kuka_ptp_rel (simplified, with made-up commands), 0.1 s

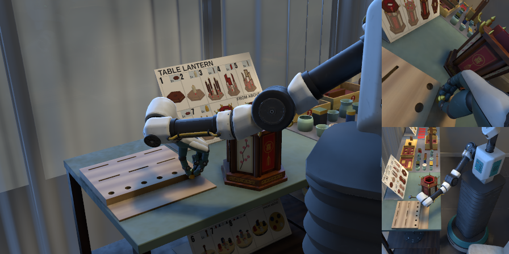R joints 47 -13 33 -34 -104 134, 539 -187 40, 6 3 -100, -55 -84 -6, 5, tips 15 36 124, 24 59 126, 6 55 125, -10 40 63, -21 39 57. Torso joints 442. Base. Camera -19 811 611, 45 -82 -36, -88 -47 -5

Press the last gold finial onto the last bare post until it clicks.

PTP_REL {A1 -0.37, A2 -0.13, A3 1.85, A4 -0.40, A5 -1.25, A6 -0.85}
GRIP(0.0)
